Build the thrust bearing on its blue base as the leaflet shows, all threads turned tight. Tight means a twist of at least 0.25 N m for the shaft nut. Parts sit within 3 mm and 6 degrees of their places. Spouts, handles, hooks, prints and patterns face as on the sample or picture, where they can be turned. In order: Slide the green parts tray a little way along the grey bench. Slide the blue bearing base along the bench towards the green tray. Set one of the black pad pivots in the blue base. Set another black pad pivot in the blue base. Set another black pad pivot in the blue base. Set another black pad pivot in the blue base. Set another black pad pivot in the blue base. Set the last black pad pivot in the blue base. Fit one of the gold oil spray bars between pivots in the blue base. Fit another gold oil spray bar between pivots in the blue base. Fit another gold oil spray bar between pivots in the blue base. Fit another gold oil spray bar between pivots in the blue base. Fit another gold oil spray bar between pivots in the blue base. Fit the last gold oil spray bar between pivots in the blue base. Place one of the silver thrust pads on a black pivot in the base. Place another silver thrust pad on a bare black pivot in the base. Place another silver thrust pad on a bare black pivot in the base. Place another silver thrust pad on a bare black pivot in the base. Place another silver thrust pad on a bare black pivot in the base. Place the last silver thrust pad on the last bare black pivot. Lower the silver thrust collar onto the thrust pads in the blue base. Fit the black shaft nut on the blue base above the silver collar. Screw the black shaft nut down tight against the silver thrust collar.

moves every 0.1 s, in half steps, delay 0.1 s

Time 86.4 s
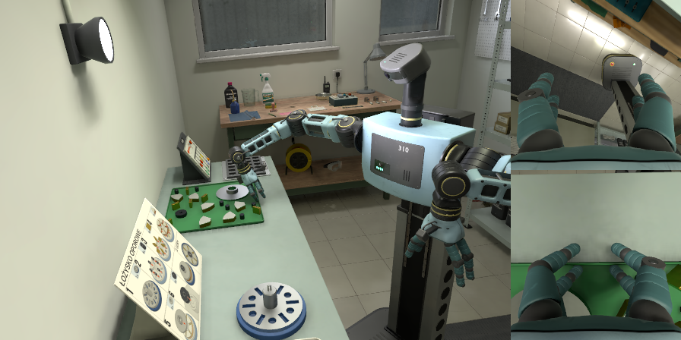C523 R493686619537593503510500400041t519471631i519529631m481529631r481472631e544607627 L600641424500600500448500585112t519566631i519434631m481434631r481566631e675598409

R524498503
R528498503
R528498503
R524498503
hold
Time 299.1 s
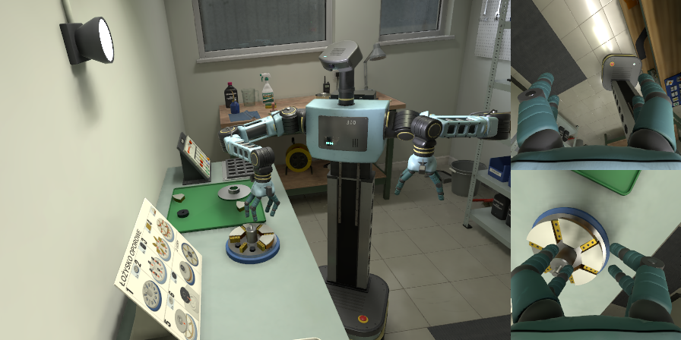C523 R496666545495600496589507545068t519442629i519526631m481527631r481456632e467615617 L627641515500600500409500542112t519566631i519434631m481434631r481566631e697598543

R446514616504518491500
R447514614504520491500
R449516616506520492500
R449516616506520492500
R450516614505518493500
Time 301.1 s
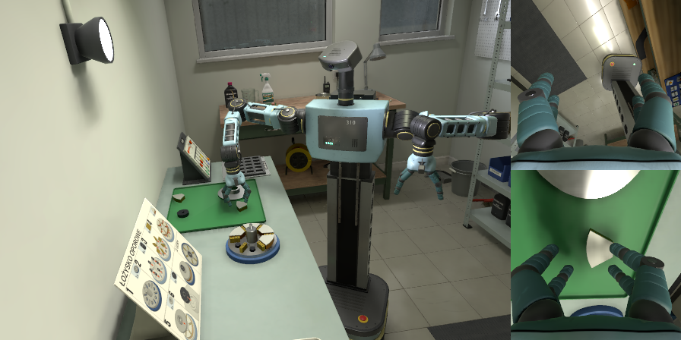C523 R471680599508600501598492518068t519442629i519526631m481527631r481456632e477598669 L627641515500600500409500543112t519566631i519434631m481434631r481566631e697598543

Rt500520503i500515501m500515501r500515500
Rt500524503
Rt500524502i500514500m500514500r500515499
Rt500520500i500509499m500509499r500511499
hold
hold
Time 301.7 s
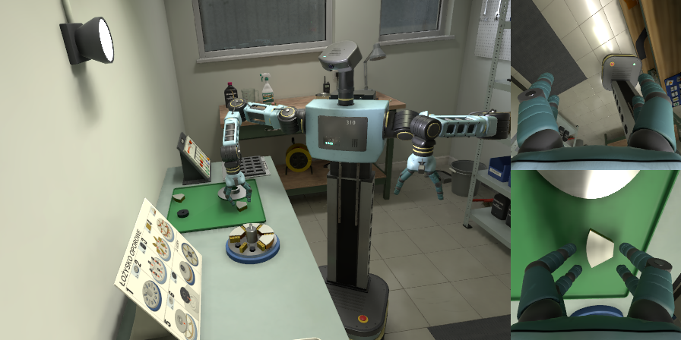C523 R471680599508600501598492518057t519468631i519541631m481541632r481472632e477598669 L627641515500600500409500543112t519566631i519434631m481434631r481566631e697598543

hold
Ri500501500
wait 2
R499510504
R498522506503500499500
R498532506
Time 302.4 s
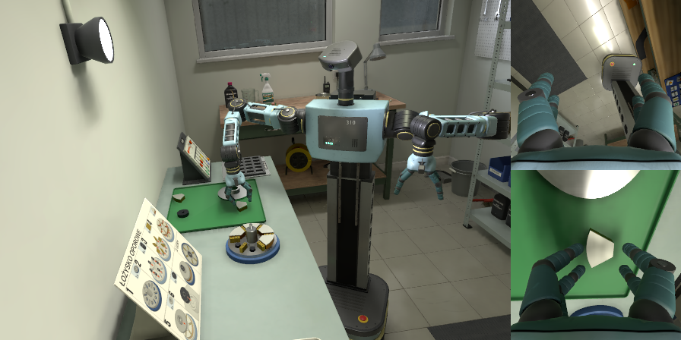C523 R471680599508600501598492518052t519476631i519544631m481544631r481476631e477598669 L627641515500600500409500543112t519566631i519434631m481434631r481566631e697598543

R499532504
R501526503
R502518501
hold
hold
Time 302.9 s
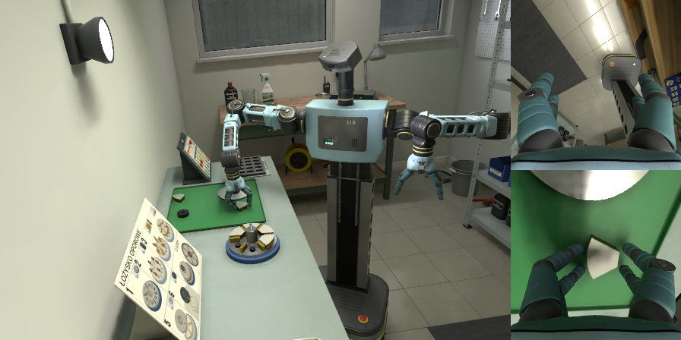C523 R470687600508600502598492518052t519476631i519544631m481544631r481476631e475599667 L627641515500600500409500543112t519566631i519434631m481434631r481566631e697598543

hold
Rt500508500i500491500m500491500r500508500
Rt500509500i500486500m500486500r500513497
Rr500513497
Ri500488500m500488500r500513496
Rt500505499i500487499m500488500r500514495
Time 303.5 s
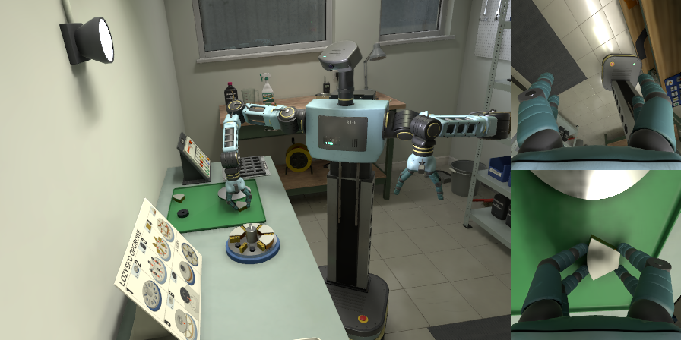C523 R470687600508600502598492518038t519482632i519537631m481535631r481483631e475599667 L627641515500600500409500543112t519566631i519434631m481434631r481566631e697598543

Rt500507498i500487499m500488499
Rt500509498
Rt500511497m500490499
Rt499512496
Rt499512495
hold
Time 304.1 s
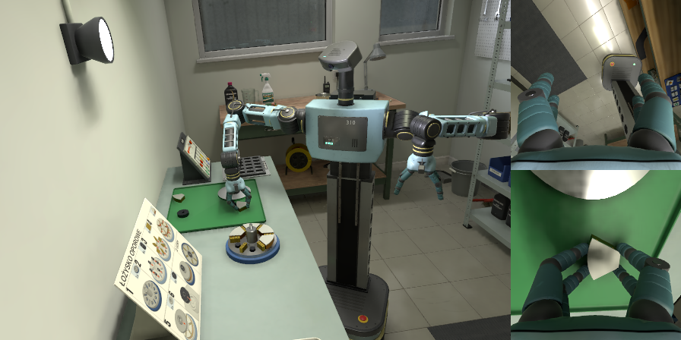C523 R470687600508600502598492518036t519484632i519536632m481534632r481484630e475599667 L627641515500600500409500543112t519566631i519434631m481434631r481566631e697598543

hold
R502494501
R502486501
R502470501
R500454500
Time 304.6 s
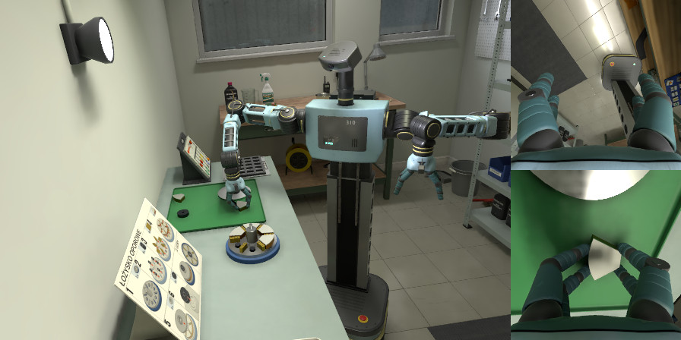C523 R470687600508600502598492518036t518485631i519537632m481535632r481486630e475599667 L627641515500600500409500543112t519566631i519434631m481434631r481566631e697598543

R501434496
R499416487500496500500
R493402471500492500500
R487400452500490500500
R482428424498488499500
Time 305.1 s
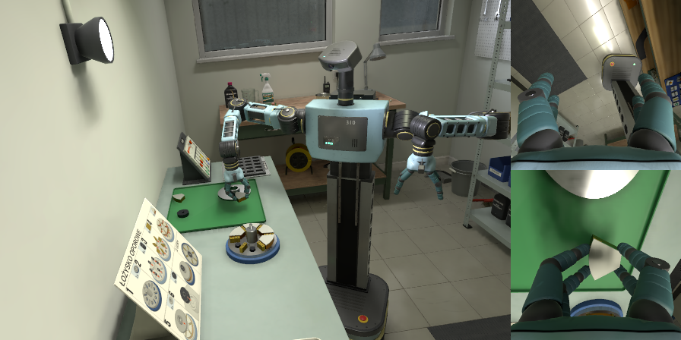C523 R470672598508600502598492520035t518486631i519537632m481536632r481486630e477597669 L627641515500600500409500543112t519566631i519434631m481434631r481566631e697598543

R478462399498488499500
R477488382500486500500
R479496376500486500500e452544379
R487500374499486502500
R492498375499486502500
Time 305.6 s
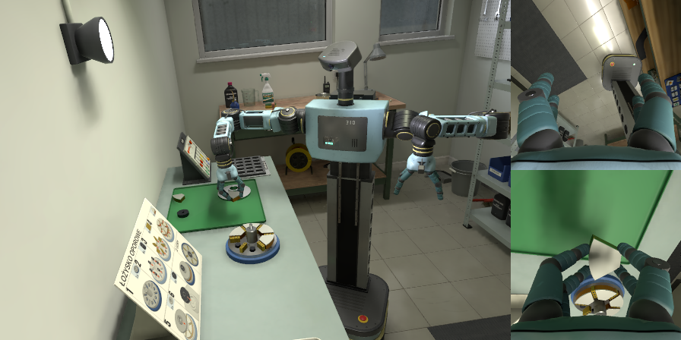C523 R465664577508600503595491529035t518486631i519537632m481536632r481486630e468606651 L627641515500600500409500543112t519566631i519434631m481434631r481566631e697598543

R499498375499486502500
R502498375499486502500
R507498374499486502500
R512498374497486501500
R516498375497486501500
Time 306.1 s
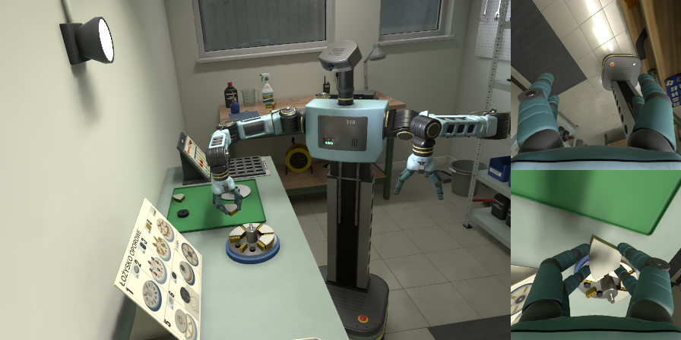C523 R464664549508600505592491539035t518486631i519537632m481536632r481486630e466612623 L627641515500600500409500542112t519566631i519434631m481434631r481566631e697598543

R520500377496486502500
R520508390498488503500
R519516406498492503500
R514528431499494502500
R509536455499494502500
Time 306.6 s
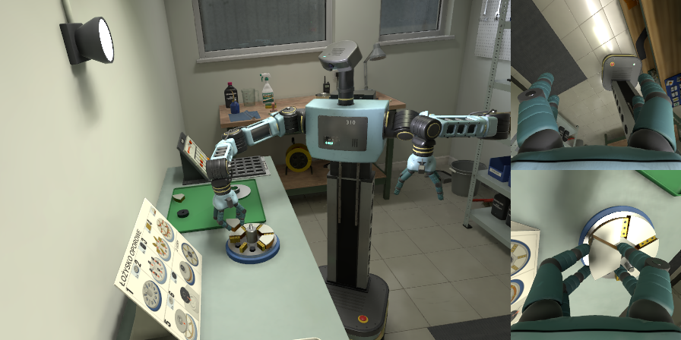C523 R467665524508600505587490548035t518486631i519537632m481536632r481486630e474613597 L627641515500600500409500542112t519566631i519434631m481434631r481566631e697598543

R504538476
R501532491
R498522499
R499514502
hold
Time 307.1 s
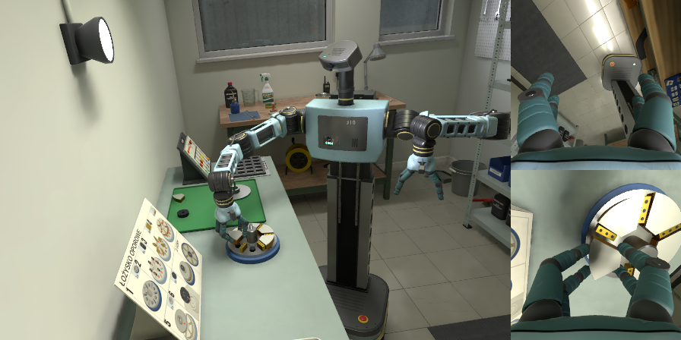C523 R469672517508600505586491550035t518486631i519537632m481536632r481486630e479615590 L627641515500600500409500543112t519566631i519434631m481434631r481566631e697598543

R501502503
hold
hold
hold
hold
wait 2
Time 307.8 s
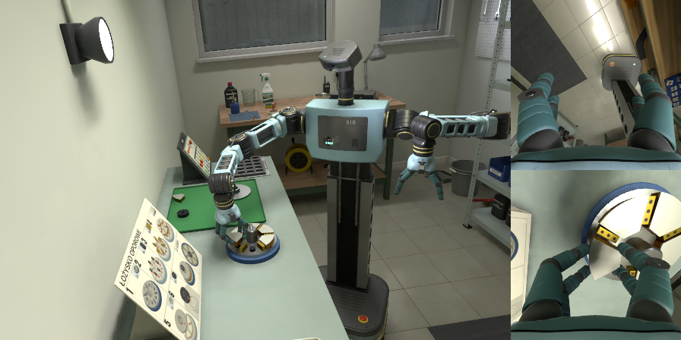C523 R468674517507600505586491550035t518486631i519537632m481536632r481486630e480616590 L627641515500600500409500543112t519566631i519434631m481434631r481566631e697598543

R502496504
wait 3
R501500503
R501504503
R503508502
R503508502
R504508505
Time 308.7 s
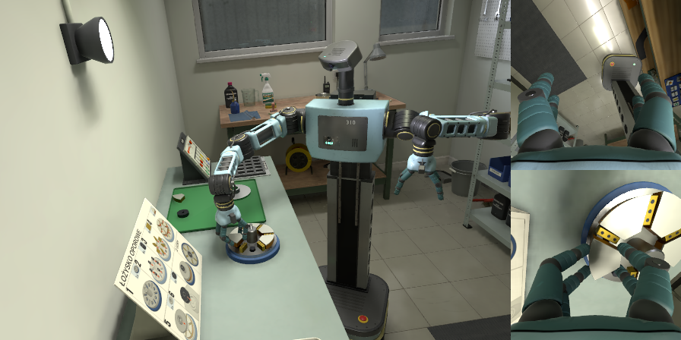C523 R469675517507600505586491550035t518486631i519537632m481536632r481486630e480616590 L627641515500600500409500543112t519566631i519434631m481434631r481566631e697598543

R505506506
R505506506
R505504506
R504506505
R502506504
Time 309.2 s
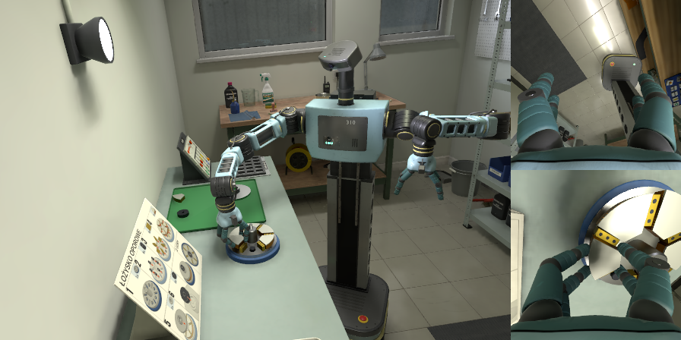C523 R469677518507600505586491550035t518486631i519537632m481536632r481486630e479617591 L627641515500600500409500543112t519566631i519434631m481434631r481566631e697598543

hold
hold
Rt501498501
Rt501497501
Rt502497501
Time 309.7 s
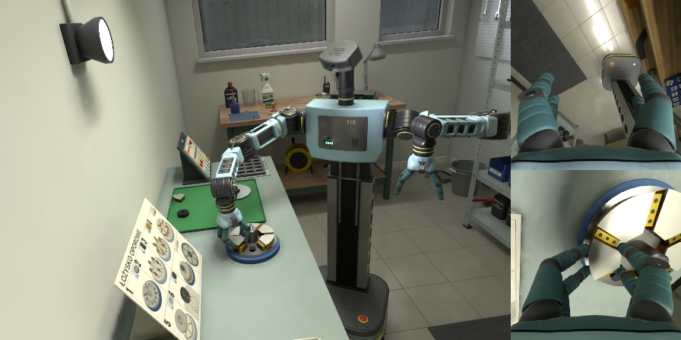C523 R470678518508600505586491550036t518484631i519537632m481535632r481485630e480618590 L627641515500600500409500543112t519566631i519434631m481434631r481566631e697598543

Rt501490500i500507500m500506500r500493500
Rt500486499i500514500m500511500r500493499
Rt499486498i500516499m500516499r500494498
R501500503t499494499i500516498m500512499r500493498
Rt499501500i500507499m500501500r500495500
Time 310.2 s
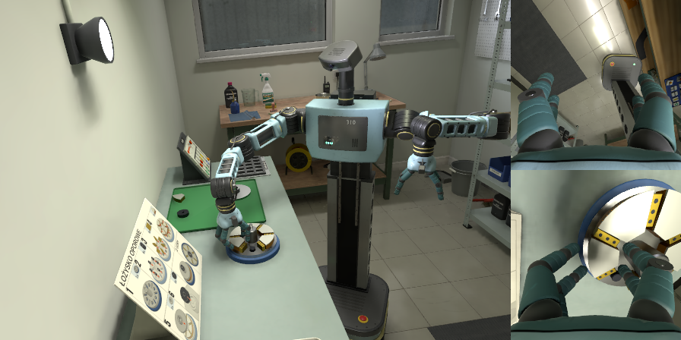C523 R469678518507600505586491550062t519469631i519547632m481545632r481478629e480618591 L627641515500600500409500543112t519566631i519434631m481434631r481566631e697598543

Ri500498499m500494500r500497501
Rt500503501i500492500m500490501
Rm500494500
Rt500501500
hold
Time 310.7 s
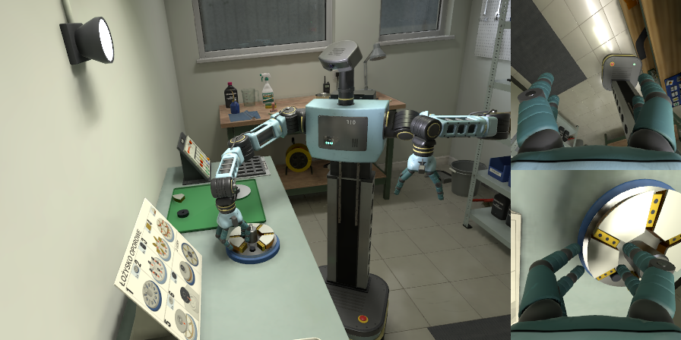C523 R470678518507600505586491550055t519472632i519543631m481540632r481474630e480618591 L627641515500600500409500543112t519566631i519434631m481434631r481566631e697598543

Rr500500501
Ri500498500
Ri500496500
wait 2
R501492503
R501480503
R501462503
R498448506
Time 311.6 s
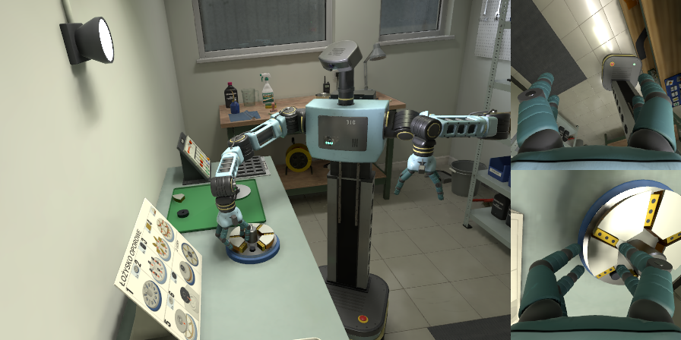C523 R470677518507600505586491550051t518472631i519539631m481539632r481474631e479617591 L627641515500600500409500543112t519566631i519434631m481434631r481566631e697598543

R489438519t500501500m500500499
R475440539500498500500
R456458570500496500500
R439478594500494500500
R429496609500494500500
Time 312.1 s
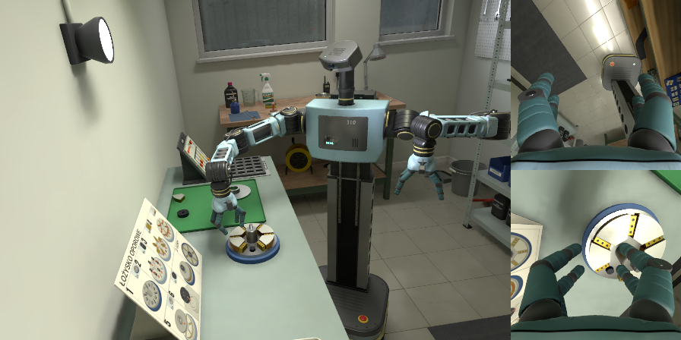C523 R465665525507600505586492551050t518473631i519539631m481539631r481474631e475613597 L627641515500600500409500543112t519566631i519434631m481434631r481566631e697598543

R427504612500494500500
R428508613500494500500
R428508613501494498500
R428508613501492498500
R427508612501492498500
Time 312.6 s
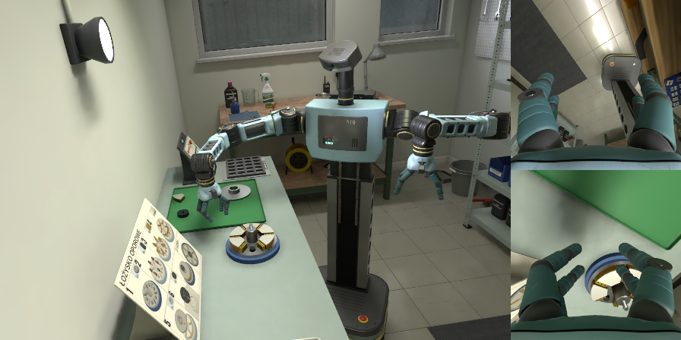C523 R449667549507600504583492555050t518473631i519539631m481539631r481474631e466613619 L627641515500600500409500543112t519566631i519434631m481434631r481566631e697598543

R427508612500492500500
R427508612500494500500
R430508612502494501500
R430508612502492501500
R430508612502492501500
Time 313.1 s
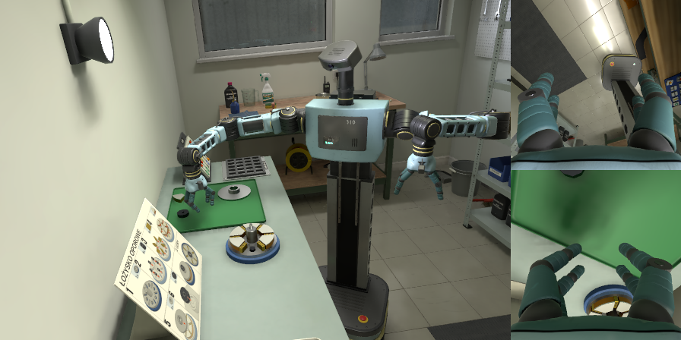C523 R433669573507600504580492560050t518473631i519539631m481539631r481474631e465610637 L627641515500600500409500543112t519566631i519434631m481434631r481566631e697598543

R430508612500492500500
R430508612500492500500
R430506612
R430506612501494503500
R428506611501494503500
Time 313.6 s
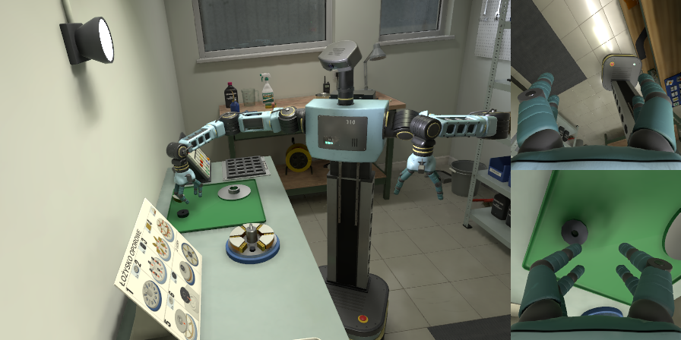C523 R417671597507600505576492564050t518473631i519539631m481539631r481474631e467607648 L627641515500600500409500543112t519566631i519434631m481434631r481566631e697598543

R430508612501492503500
R431510610
R436512602502494501500
R443514589
R456518570502496501500
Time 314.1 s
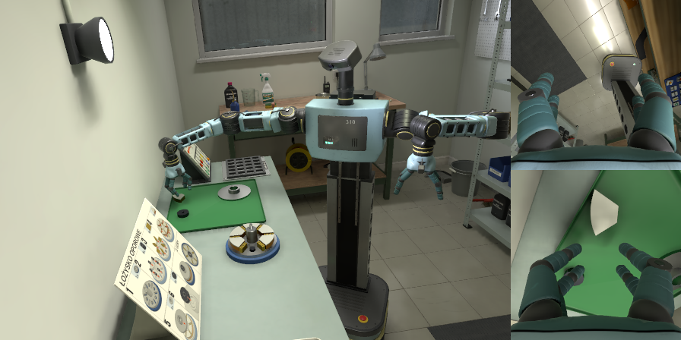C523 R401673621506600505573492568050t518473631i519539631m481539631r481474631e467607650 L627641515500600500409500543112t519566631i519434631m481434631r481566631e697598543

R468522553
R481526531
R491526516
R498522506
R502514501
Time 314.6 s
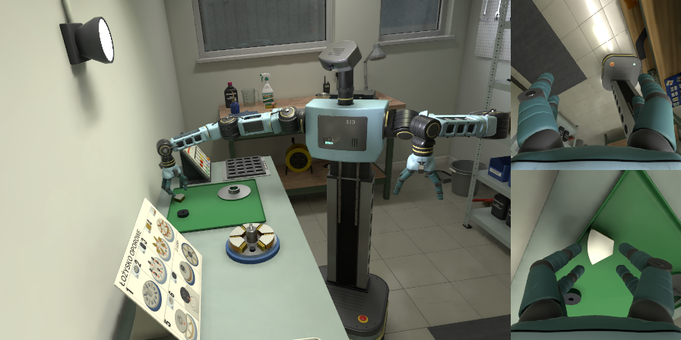C523 R395679630506600505572492569050t518473631i519539631m481539631r481474631e466611643 L627641515500600500409500543112t519566631i519434631m481434631r481566631e697598543

R503508499500498500500
hold
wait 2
R502498501
hold
Rt500506500i500508500m500508500r500504500
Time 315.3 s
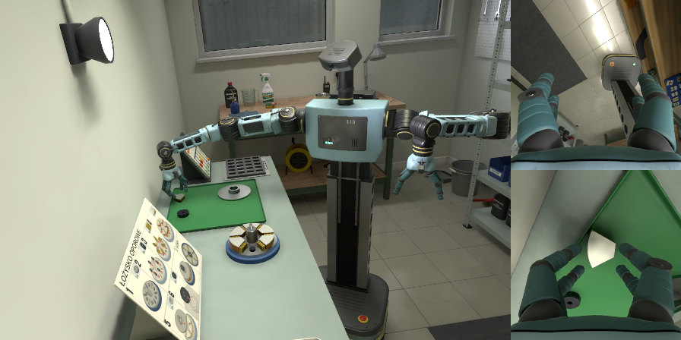C523 R395680630506600505572492569050t518473631i519539631m481539631r481474631e466612642 L627641515500600500409500543112t519566631i519434631m481434631r481566631e697598543

hold
Rr500504500
hold
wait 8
R504498501
hold
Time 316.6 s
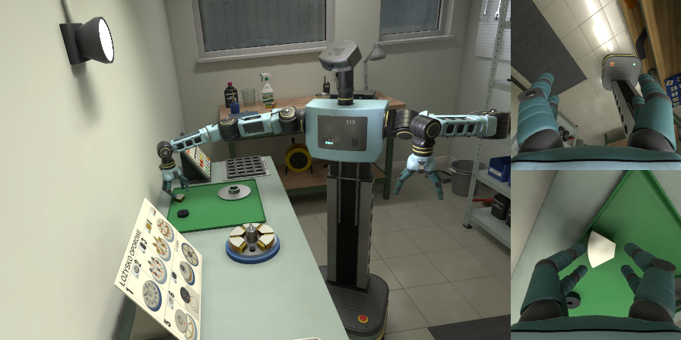C523 R395680630506600505572492569051t518479631i519547631m481547631r481479631e466612642 L627641515500600500409500543112t519566631i519434631m481434631r481566631e697598543

hold
R503498499
hold
hold
R500506500499502502500
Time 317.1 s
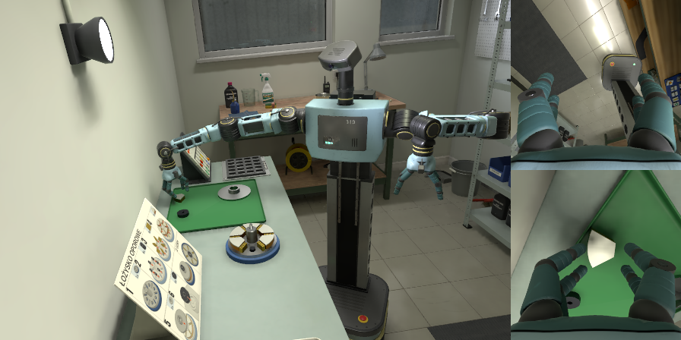C523 R396680630506600505572492569051t518479631i519547631m481547631r481479631e466612642 L627641515500600500409500543112t519566631i519434631m481434631r481566631e697598543

R496512502501504503500
R496518502
R499518502
R500514500
R502508501
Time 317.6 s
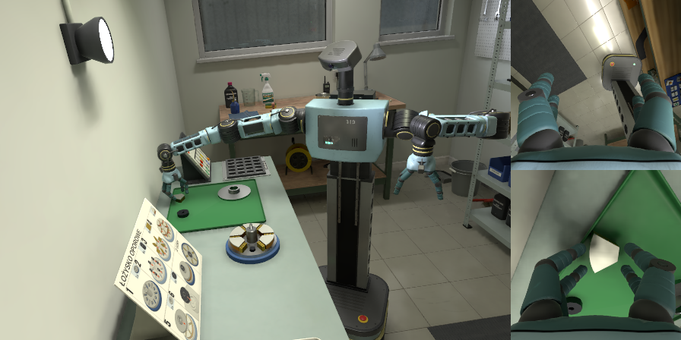C523 R395684630505600505573492568051t518479631i519547631m481547631r481479631e466614640 L627641515500600500409500543112t519566631i519434631m481434631r481566631e697598543

R505502503
R510500507
R514498512
R519498515
R519498518
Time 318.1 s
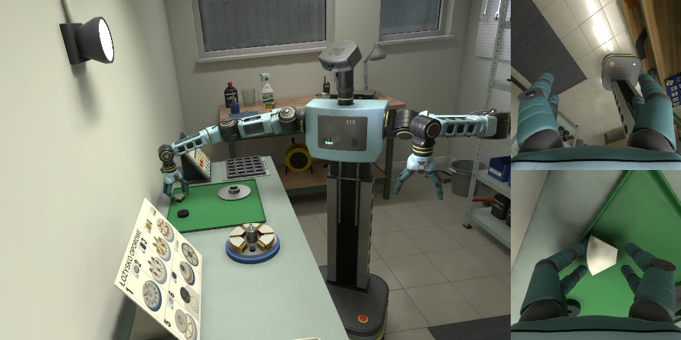C523 R396685631505600506573492568051t518479631i519547631m481547631r481479631e466613642 L627641515500600500409500543112t519566631i519434631m481434631r481566631e697598543

R520498516
R519498515r500501500
R515498513r500502500
Rt501502499
Rr500503500
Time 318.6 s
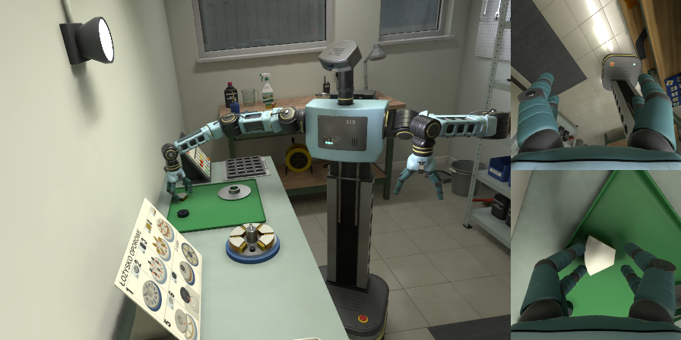C523 R399685634505600505573493568052t518478631i519547631m481547631r481478631e467610650 L627641515500600500409500542112t519566631i519434631m481434631r481566631e697598543

Rr500504500
Rr500503499
Rt499499500r500502499
Rr500500499
R503500499500502500500t499499501r500498500
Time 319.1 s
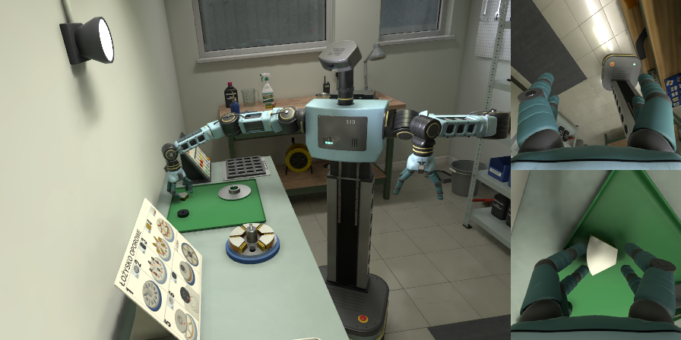C523 R399685634505600505573492568051t519480630i519547631m481547631r481481631e468610650 L627641515500600500409500543112t519566631i519434631m481434631r481566631e697598543

R499508497498504499500
R498512496499506497500
R497512498
R500508500
hold
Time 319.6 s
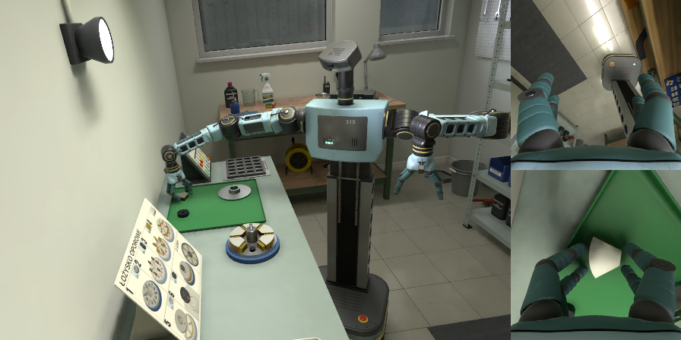C523 R398687633507600505575492566052t518479631i519547631m481547631r481480631e467612647 L627641515500600500409500543112t519566631i519434631m481434631r481566631e697598543

R503500502
hold
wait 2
Rt500506500i500485500m500485500r500510499
Rr500512497
Ri500485500m500485500r500512497
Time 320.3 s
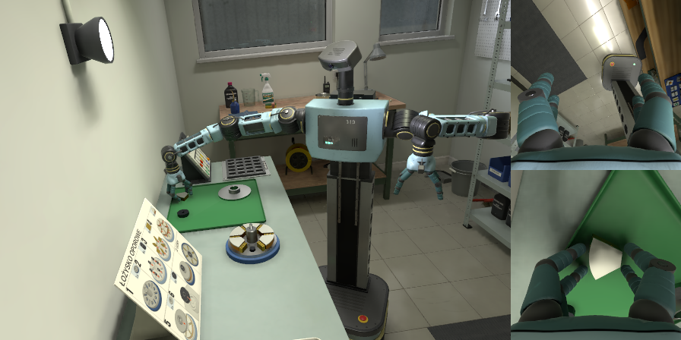C523 R398687633507600505575492566049t518480631i519545632m481545631r481481631e467612647 L627641515500600500409500543112t519566631i519434631m481434631r481566631e697598543

Ri500485499m500488500r500513496
Rt501504499i500485499m500488500r500514495
Rt501506498m500487499r500514494
Rt501507497m500486498
Rt501509496m500487498
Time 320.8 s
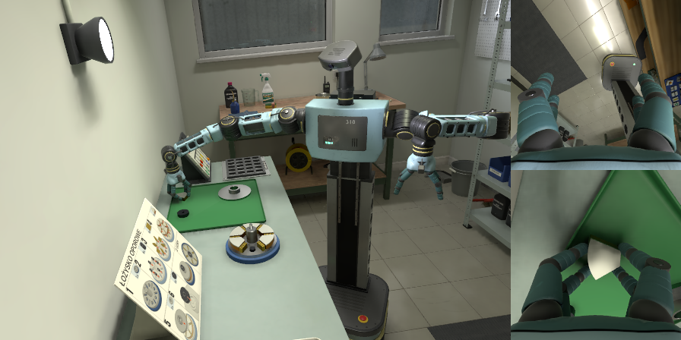C523 R398687633507600505575492566039t519483632i519539632m481532632r481486630e467612647 L627641515500600500409500543112t519566631i519434631m481434631r481566631e697598543

Rt500510496m500488498
Rr500513494
hold
hold
R502490501
R502482501
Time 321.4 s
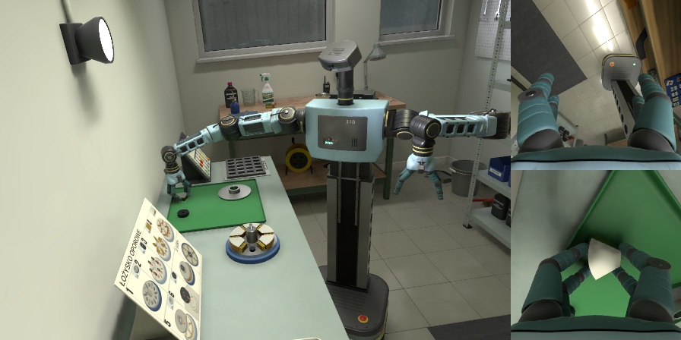C523 R398687633507600505575491566039t519484631i519539632m481532632r481487630e467612647 L627641515500600500409500543112t519566631i519434631m481434631r481566631e697598543

R502466501
R504448501
R509424494499496502500
R514406488499492502500
R526392469500488500500
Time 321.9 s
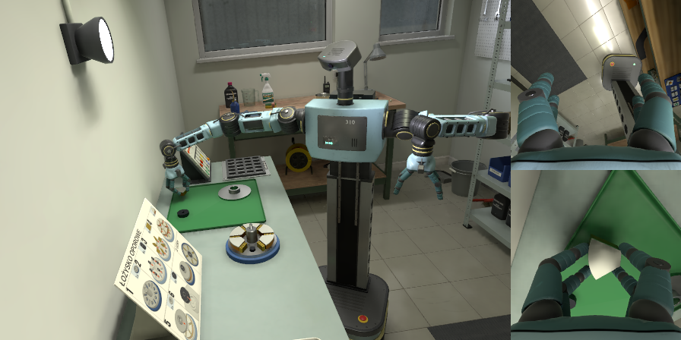C523 R399678633506600505574492567039t519484631i519539632m481532632r481487630e467609650 L627641515500600500409500543112t519566631i519434631m481434631r481566631e697598543

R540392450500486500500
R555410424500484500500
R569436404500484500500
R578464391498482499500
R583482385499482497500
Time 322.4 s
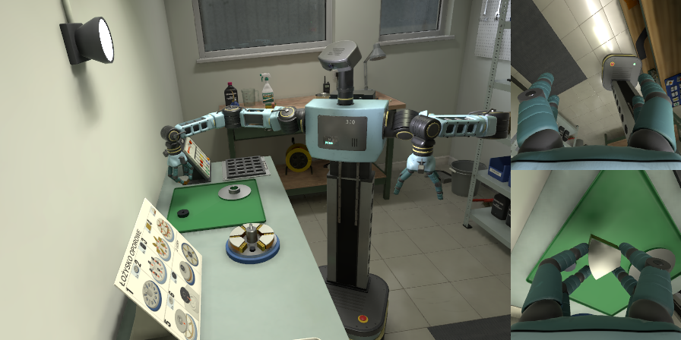C523 R408659619505600506566492574039t519484631i519539632m481532632r481487630e470602657 L627641515500600500409500542112t519566631i519434631m481434631r481566631e697598543

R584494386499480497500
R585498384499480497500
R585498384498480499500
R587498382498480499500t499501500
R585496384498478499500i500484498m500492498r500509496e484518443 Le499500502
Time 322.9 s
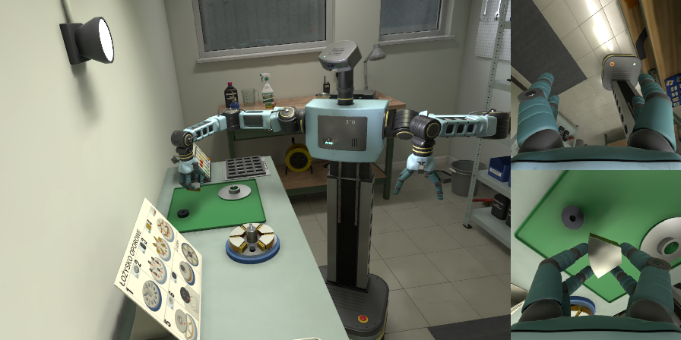C523 R426658594504600507555492583040t519484631i519540632m481530632r481490629e468604653 L627641515500600500409500543112t519566631i519434631m481434631r481566631e697598543

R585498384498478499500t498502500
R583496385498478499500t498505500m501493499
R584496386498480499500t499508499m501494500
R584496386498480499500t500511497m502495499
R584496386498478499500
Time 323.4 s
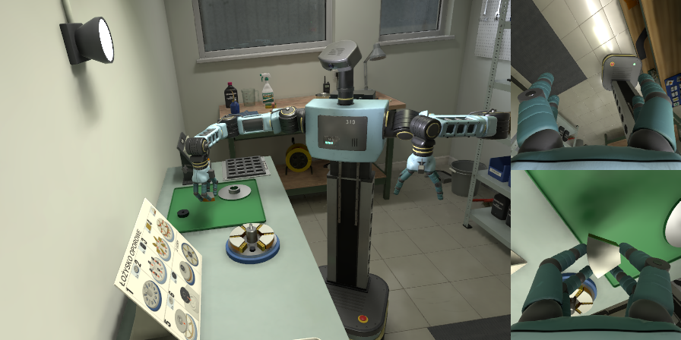C523 R443659568503600507541492591040t517482633i519538632m481529632r481489629e465608639 L627641515500600500409500543112t519566631i519434631m481434631r481566631e697598543

R583496387498478499500
R583496387498478499500t501502498
R583496387500480500500t502504497
R583496387500480500500t502505496e528504386
R583496387499482502500t501508495e536498389
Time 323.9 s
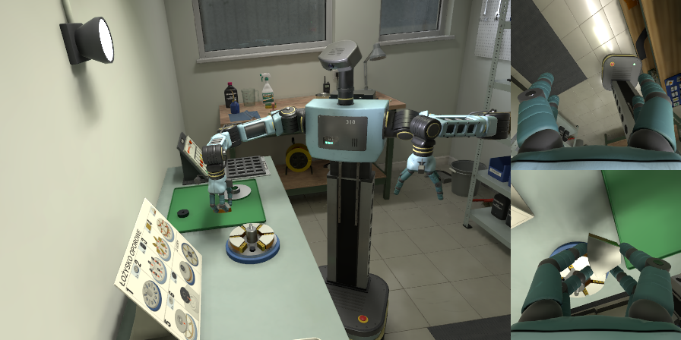C523 R461659543503600508526492596040t519482631i519539632m481529631r481489629e467613617 L627641515500600500409500543112t519566631i519434631m481434631r481566631e697598543

R583496387497482501500t500510496m500494499
R582500389497482501500t499511497
R580508392498482499500
R572522404498486499500
R559538422498488499500
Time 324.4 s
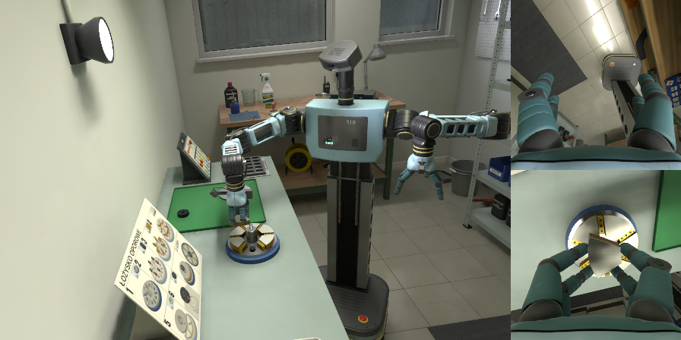C523 R478660519502600508512492599039t519484630i519540632m481529632r481490629e477613593 L627641515500600500409500542112t519566631i519434631m481434631r481566631e697598543

R540548445499490502500
R526552467499492502500
R513546485
R505538496497498501500
R500524500
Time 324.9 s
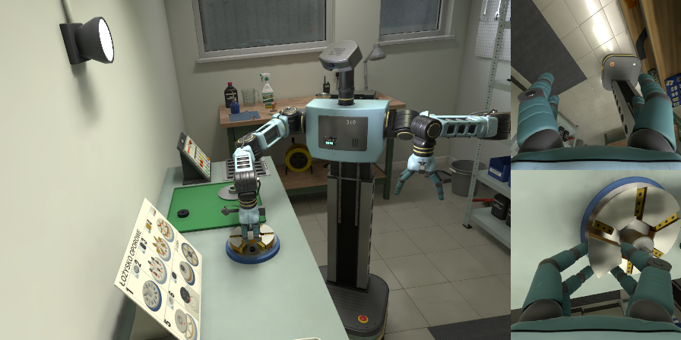C523 R486670508502600509506491599039t519484631i519540632m481530632r481490629e488615581 L627641515500600500409500543112t519566631i519434631m481434631r481566631e697598543

R499514502
R499506504
R499502504
hold
R501498503
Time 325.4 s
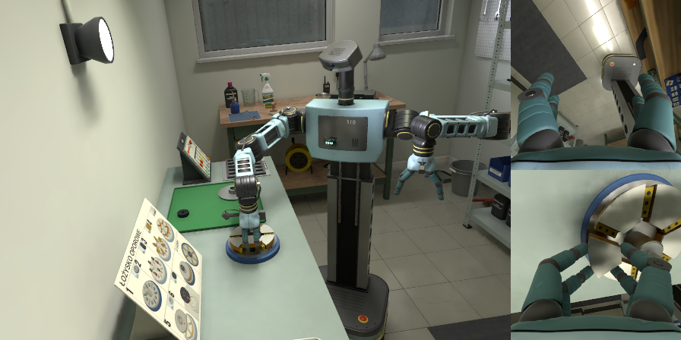C523 R486673508501600508506492600039t519484631i519540632m481530632r481490629e488617581 L627641515500600500409500542112t519566631i519434631m481434631r481566631e697598543

hold
hold
hold
hold
R498496506
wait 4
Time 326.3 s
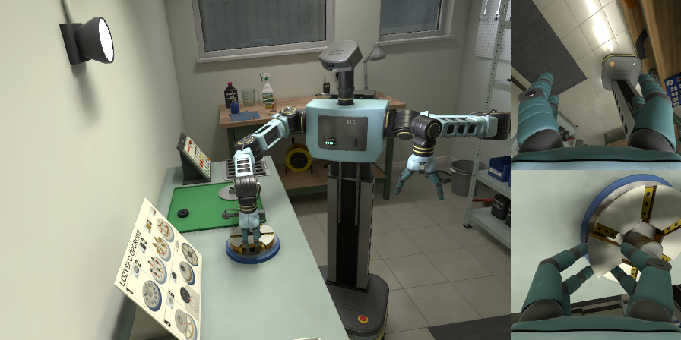C523 R486673508502600507506492600039t519484631i519540632m481530632r481490629e488617581 L627641515500600500409500543112t519566631i519434631m481434631r481566631e697598543

R501496503501504503500
R501496503499510504500
R499496502499512504500
R499496502499510504500
R499496502501508503500
R501496503
